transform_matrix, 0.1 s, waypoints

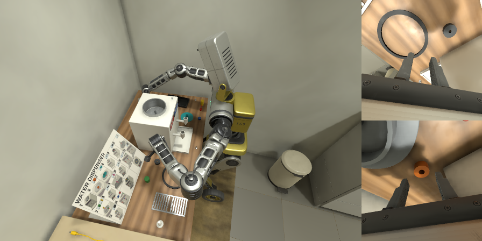R 605 -123 49, 11 27 -96, -92 38 0, 55. L 330 283 142, -12 -10 -99, 63 -78 0, 33. Base. Camera 138 751 1066, 13 -64 -76, -98 -18 -1
right matrix: -0.367 -0.924 0.113 0.605 -0.883 0.384 0.271 -0.123 -0.294 0.000 -0.956 0.049; gripper: 0.055
left matrix: 0.768 0.629 -0.120 0.330 0.621 -0.778 -0.096 0.283 -0.154 -0.001 -0.988 0.142; gripper: 0.033
base: 0.000 0.000 0.000

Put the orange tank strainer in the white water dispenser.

right matrix: -0.361 -0.926 0.110 0.604 -0.885 0.378 0.271 -0.123 -0.292 0.000 -0.956 0.048
left matrix: 0.752 0.655 -0.079 0.329 0.651 -0.756 -0.068 0.276 -0.104 0.000 -0.995 0.110
base: 0.000 0.000 0.001
